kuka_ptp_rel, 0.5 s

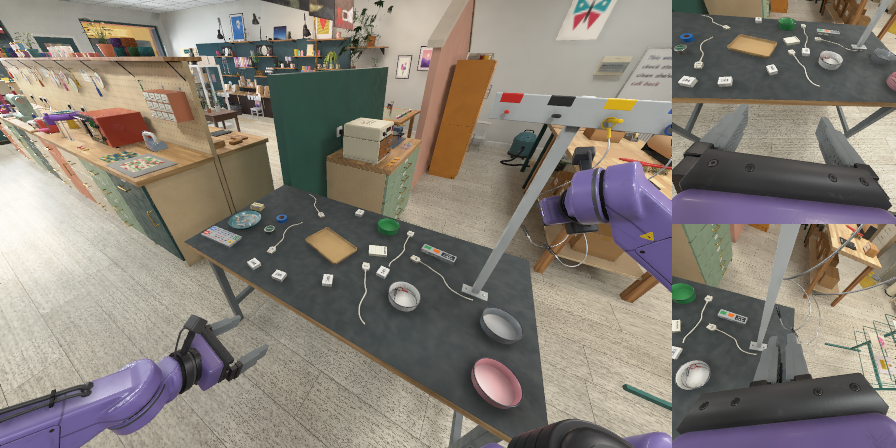R joints 93 115 118 124 21 112 -9, 352 -624 475, 42 -68 -60, -57 -71 42, 12. L joints 121 60 38 135 9 16 68, 452 76 230, 49 -69 -53, -84 -53 -9, 94. Torso joints 782. Base. Camera 132 -29 753, 76 -27 -59, -34 -94 0

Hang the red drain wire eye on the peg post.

R: PTP_REL {A1 -5.38, A2 -9.68, A3 -7.89, A4 -4.35, A5 2.96, A6 -0.73, A7 -5.77}
